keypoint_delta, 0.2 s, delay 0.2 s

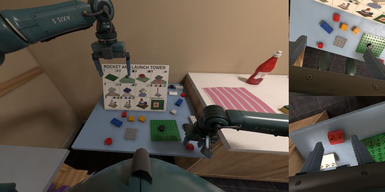R 224 464 188, -1 100 0, -99 -1 13, 53. L -128 205 383, 0 100 0, 100 0 3, 110. Base. Head -2 42. Camera 1315, 0 66 75, 100 0 0

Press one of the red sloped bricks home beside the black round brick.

R500515504503499499503501501 L500500500
